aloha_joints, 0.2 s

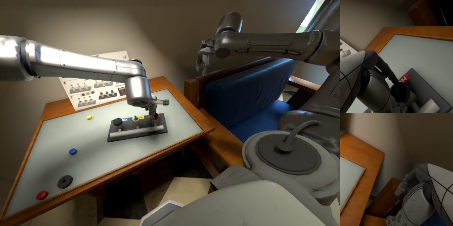R joints 69 105 -62 124 75 -65 61, 569 -483 228, 0 0 -100, 96 -26 0, 29, tips 14 20 134, 17 82 135, 7 47 80, -11 43 71. L joints 111 23 -94 97 -109 56 -100, 520 -168 92, -1 0 -100, -88 48 1, 25, tips 14 -21 134, 17 -78 136, 7 -47 74, -11 -44 66. Torso joints 621. Base. Camera 126 -42 503, 62 -35 -70, -49 -87 0
[1.929, 0.397, -1.635, 1.690, -1.900, 0.977, -1.746, 0.25, 0.014, -0.021, 0.134, 0.017, -0.078, 0.136, 0.007, -0.047, 0.074, -0.011, -0.044, 0.066, 1.211, 1.824, -1.085, 2.167, 1.309, -1.134, 1.059, 0.28, 0.014, 0.020, 0.134, 0.017, 0.082, 0.135, 0.007, 0.047, 0.080, -0.011, 0.043, 0.071, 0.621, 0.000, 0.000, 0.000]

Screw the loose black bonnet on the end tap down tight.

[1.991, 0.285, -1.653, 1.624, -1.860, 1.229, -1.345, 0.29, 0.013, -0.017, 0.134, 0.016, -0.082, 0.135, 0.007, -0.047, 0.074, -0.011, -0.044, 0.066, 1.212, 1.821, -1.084, 2.166, 1.308, -1.136, 1.059, 0.28, 0.014, 0.019, 0.134, 0.017, 0.082, 0.135, 0.007, 0.047, 0.080, -0.011, 0.044, 0.071, 0.621, 0.000, 0.000, 0.000]
